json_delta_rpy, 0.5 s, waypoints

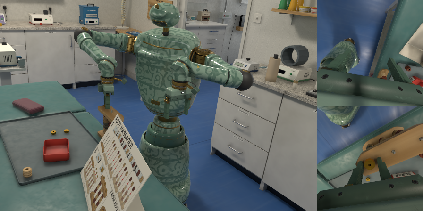R 473 -91 873, 0 -1 -100, 61 79 -1, 35. L 468 308 946, 0 0 -100, 92 -39 0, 95. Base. Camera 1546 873 1463, -79 -48 -37, -55 83 8

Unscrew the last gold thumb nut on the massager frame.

{"right": {"position": {"x": -0.5, "y": 0.4, "z": 0.5}, "rotation": {"roll": -0.1, "pitch": -0.4, "yaw": 1.4}, "grip": 0.19}}
